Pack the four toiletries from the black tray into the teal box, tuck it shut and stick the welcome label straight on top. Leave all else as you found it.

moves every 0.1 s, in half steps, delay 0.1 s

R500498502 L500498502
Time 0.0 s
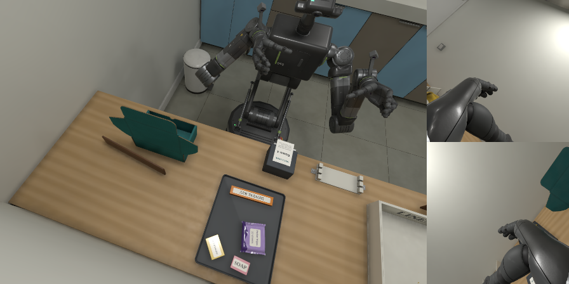C561 R563631409565486425425501434096t515488623i521606624m504606625r487607622l472604602e504699456 L636636369420493440443542571096t515512623i521394624m504394625r487393622l472396602e678727409

R501490504e517504489 L501490504e484498502
R503474508498500500500e541506478 L501472508498500500500e459486508
R503456510e561498475 L503454510e442470515
R501446508e569488476 L503444508e440458517
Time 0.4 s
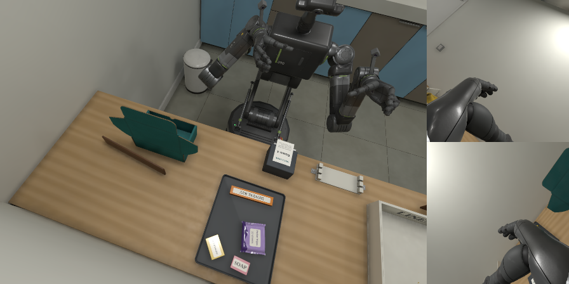C561 R563627409565486425425501434096t515488623i521606624m504606625r487607622l472604602e508699454 L636633370420492440443542571096t515512623i521394624m504394625r487393622l472396602e674726409

R501446504e566482482 L501446504e448456520
R500452500e561482489 L500452500e455458523
R499458496e562486493 L497460496e457462526
R499472496e563496499 L497472496e460472532
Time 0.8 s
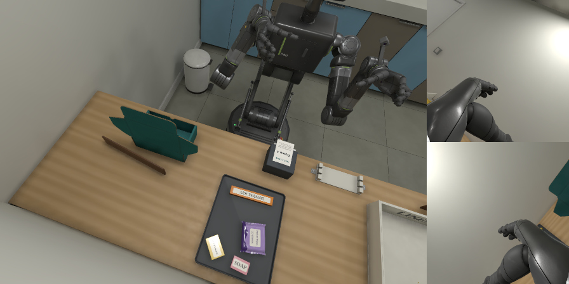C561 R563616410565486425425501434096t515488623i521606624m504606625r487607622l472604602e521695450 L636622370420492440443542571096t515512623i521394624m504394625r487393622l472396602e663716413

R499488496502500500500e560508497 L497488496502500500500e466486529
R498498498e538510496 Le478498517
R500500500
hold
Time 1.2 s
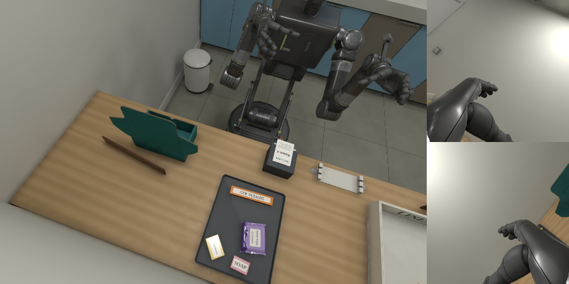C561 R563614409565487425425501434096t515488623i521606624m504606625r487607622l472604602e533696449 L636620369420493440443542571096t515512623i521394624m504394625r487393622l472396602e656713419

hold
hold
hold
Li501500500r500507501l500501500
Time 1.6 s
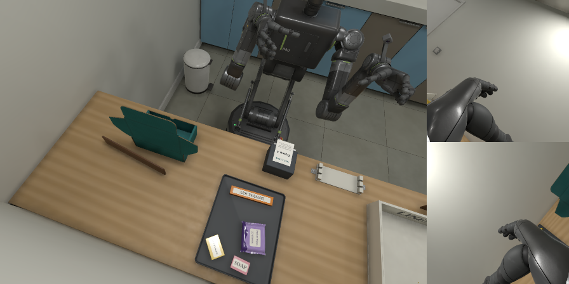C561 R563614409565487425425501434096t515488623i521606624m504606625r487607622l472604602e533696449 L636620369420493440443542571096t515512623i521394624m504394625r487393622l472396602e656713418

Li502500500m501500500r500533498l502518507
Lm502500500r502562474l505549500
Li502500500r502556453l507563475
Lr503533451l505546453
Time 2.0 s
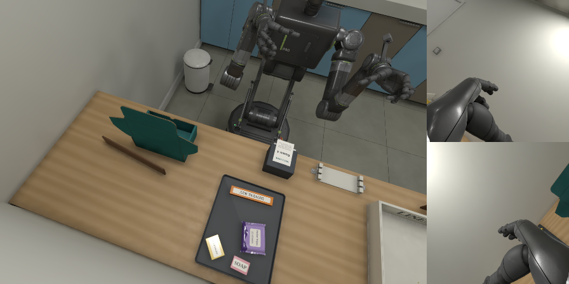C561 R563614409565487425425501434096t515488623i521606624m504606625r487607622l472604602e533696449 L636620369420493440443542571096t515512623i523395624m505394625r487443610l474430608e656713418

Lr502508471l503518460
Ll500501479
Ll501500496
Lr500499496l501499497
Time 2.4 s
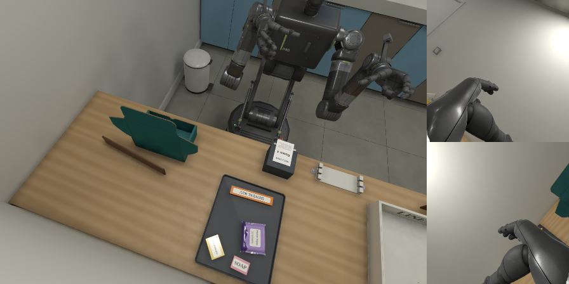C561 R563614409565487425425501434096t515488623i521606624m504606625r487607622l472604602e533696449 L636620369420493440443542571096t515512623i524395624m506394625r490461570l478462562e656713418

Ri501500500r500494501l500499500
Ri502500500m501500500r500467498l502482507 Lr500500498l500500499
Rm502500500r502438474l505451500 Lr500500499l500500499
Ri502500500m502500500r502444453l507437475
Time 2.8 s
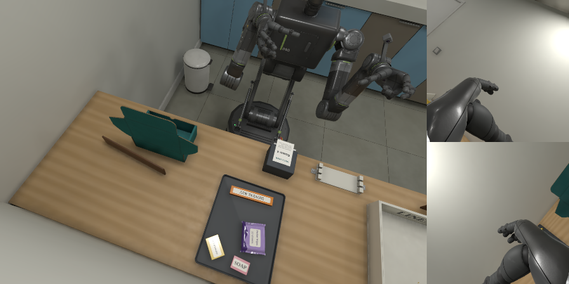C561 R563614409565487425425501434096t515488623i522605624m504606625r487586622l473594607e533696449 L636620369420493440443542571096t515512623i524395624m506394625r490460567l479461560e656713418

Rr503467451l505454453
Rr502492471l503482460
Rr500499490l500499479
Rl501500496
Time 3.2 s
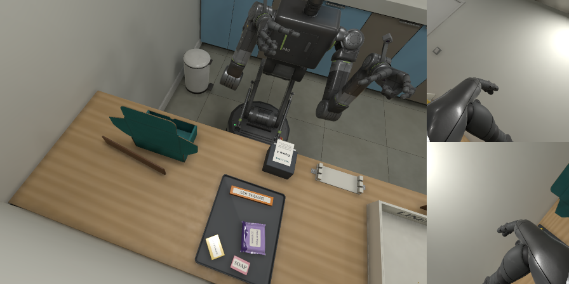C561 R563614409565487425425501434096t515488623i524605624m506606625r490539571l478538564e533696449 L636620369420493440443542571096t515512623i524395624m506394625r490460566l479461560e656713418

R492500501501500504500t500505501i500492501m500495500r500501496l501501497e483498507 L504504499499502496500t500495501i500504501m500505500e522502497
R477506497504498516500t500510501i500486501m500489500e449494524 L510516497502504484500t500493502i500506502m500503501r500500499e566504492
R461514494508498529500t500511501i500486501m500488500l500501498e423490540 L517532489504506469500t500499500i500503501m500501500r499500500e600504493
R444520490512496539500t500513500i500489500m500488500e418488548 L522544487504510457500t500499500m500502500e613500500
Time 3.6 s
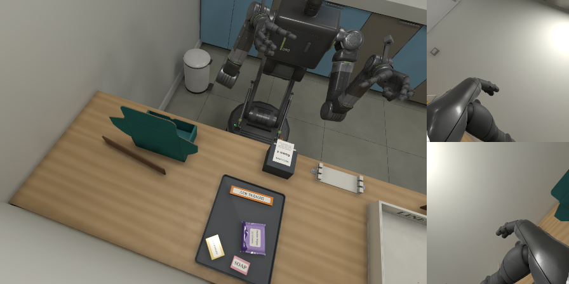C561 R560615408566493425425497434087t515495624i524594626m506599625r490540567l479539560e528695451 L637623368419500442448545572094t515507624i524399626m506397626r490460566l479461560e661713418

R432528488515496546500t500512500i500489500m500488500 L526552484505512451500
R425536487515494548500t500513500i500489500m500488500 L528556482504514447500
R427546486515494548500t500514500i500489500m500488500 L528556482504514447500
R427556484515496548500t500512500i500495500m500488500 L528556482506514447500
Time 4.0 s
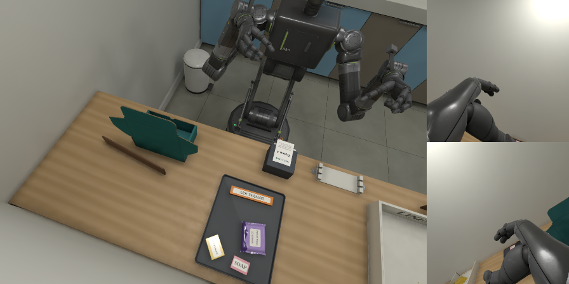C561 R546624405566523429431480430058t515510624i524581626m506584625r490540566l479539560e512694462 L642635364420531449473557577094t515507624i524399626m506399625r490460566l479461560e684712418

R431564486515496548500t500509500i500495500m500495500 L526556482506514447500
R435570487515496550500t500502500i500496500m500495500 L523556480504512447500
R437574487515496550500t500498500i500499500m500499500 L523558480504512447500
R437582485515496550500t500504499i500497499m500496499r500500499l500500499 L521558481506512447500
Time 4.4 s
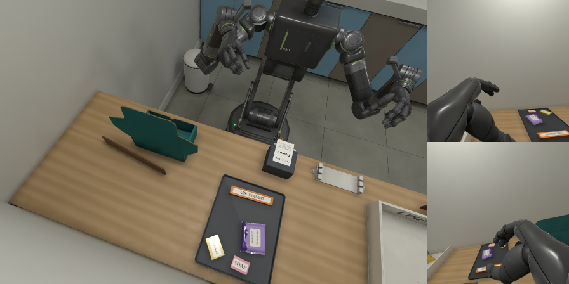C561 R531639402555553435444466425041t515519624i524574626m506575625r490540566l479539560e502695474 L648649360434562458504559581093t515507624i524399626m506399625r490460566l479461560e701707420

R437588485515494548500t500501500i500499500m500498500 L522558483506514447500
R437594485515494548500t500503500i500497500m500498500 L522558483504514447500
R437596485515496548500t500508499i499495499m500496499r500500498l500500498 L522558483504512447500
R437596487513496549500t500500501i500501500m500501500r500500501l500500501 L519558481504512447500
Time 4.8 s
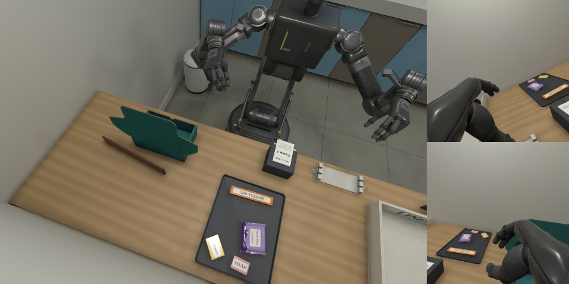C561 R517659398534576444460458418037t515521624i524572625m506573625r490540566l478539559e497698486 L653663356459585466533548581093t515507624i524399626m506399625r490460566l479461560e711700421

R437598487513496549500t500498500i500502500r500500501 L519560481506512447500
R437600485515496550500 L520562483506512447500
R443590486515496546500t500498500m500501500 L520562483504514447500
R454570491511496537500 L520562483504514447500
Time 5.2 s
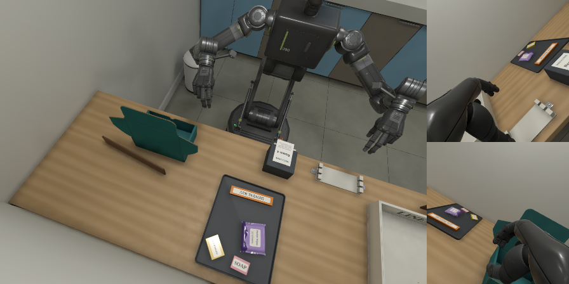C561 R503680395506589454479456413038t515520624i524573625m506574625r490540566l478539560e494700496 L658677352492596473555527579093t515507624i524399626m506399625r490460566l479461560e715694421

R471548494505498523500 L520556483503512451500
R486522498502500512500 L514546488502508461500
L509530493502506473500
L506514499
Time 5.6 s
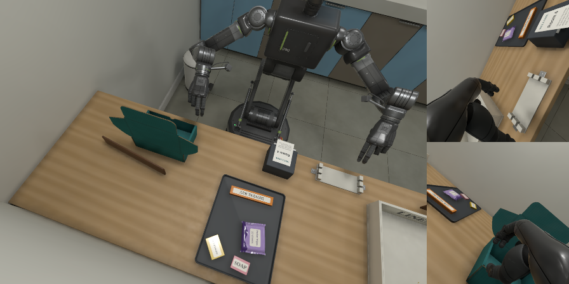C561 R497689394493590458486457411038t515520624i524573625m506574625r490540566l478539560e494701500 L663688349521595475567505574093t515507624i524399626m506399625r490460566l479461560e715691419

hold
L500496502
hold
hold
L500498502
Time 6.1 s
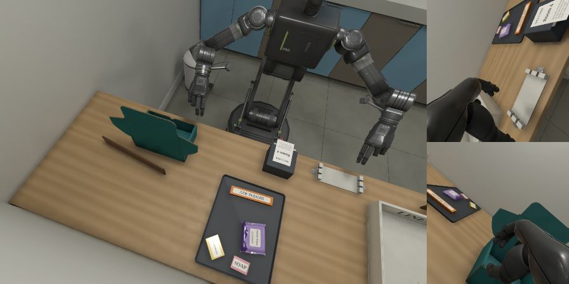C561 R497689394493590458486457411038t515520624i524573625m506574625r490540566l478539560e494701500 L664689348523594475568503574093t515507624i524399626m506399625r490460566l479461560e714690419

R502496502
L501496504
R503496504
hold
hold
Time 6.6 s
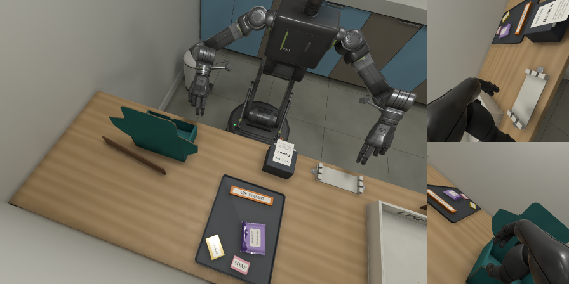C561 R497689394494590458486457411038t515520624i524573625m506574625r490540566l478539560e494701499 L663689349523594475568503574093t515507624i524399626m506399625r490460566l479461560e715690419

hold
B502500498
B509498490
B519495479
B530492467
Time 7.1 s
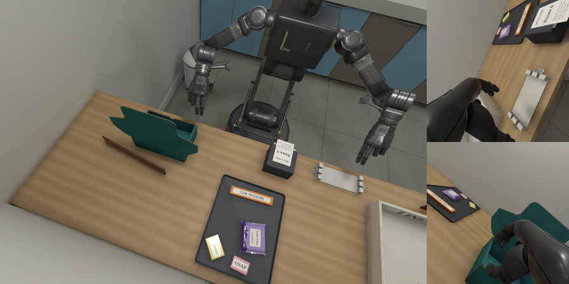C561 R496688395493590458485457411038t515520624i524573625m506574625r490540566l478539560e493701500 L662689348523594474568503573093t515507624i524399626m506399625r490460566l479461560e713690416

B540489457
B548487449
R496500499 B554484442
B557483438
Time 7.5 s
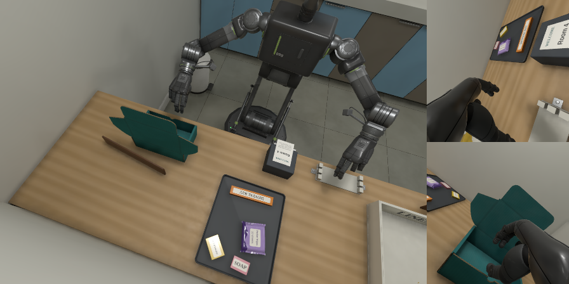C561 R473689397488590459474457413038t515520624i524573625m506574625r490540566l478539560e483701501 L632689329519594472577503564093t515507624i524399626m506399625r490460566l479461560e691691392

B560482436
B559483437
B557483438
B552485443
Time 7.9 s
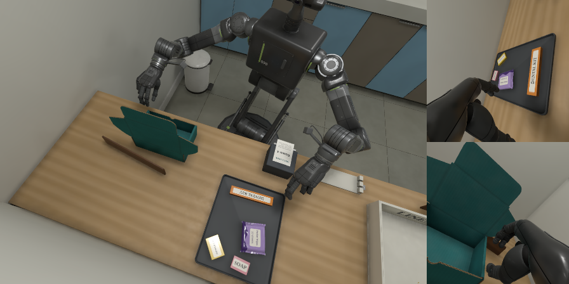C561 R438689405480590462458457420038t515520624i524573625m506574625r490540566l478539560e469701506 L581689309514594469588503548093t515507624i524399626m506399625r490460566l479461560e652690359

B546487449
B538489458
B529492469
B519495480
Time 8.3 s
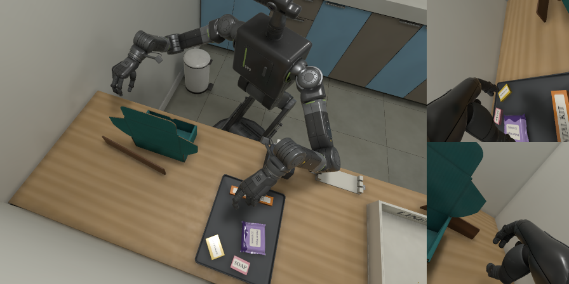C561 R412689418475591466446457427038t515520624i524573625m506574625r490540566l478539560e458701513 L538689300509594467594503534093t515507624i524399626m506399625r490460566l479461560e616690339

B509498490
hold
hold
hold
